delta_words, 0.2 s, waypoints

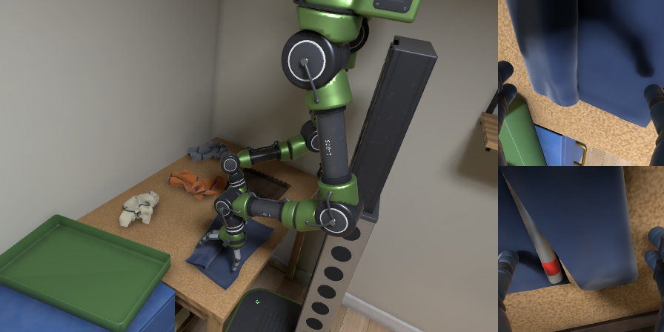R 41 898 1069, -14 99 8, -85 -16 50, 124, tips 0 -71 146, 12 70 147, -12 70 147. L 7 874 817, -32 93 18, 81 36 -47, 124, tips 0 71 146, 12 -70 146, -12 -70 146. Base. Camera 939, 7 52 85, 99 -13 0

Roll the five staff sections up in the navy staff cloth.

R left 9 down 7 away 5 tipnear 2 tipright 3 open 1t500499500i500500500m500499500 L right 0 open 1t500500500i500500500m500500500 B500500500
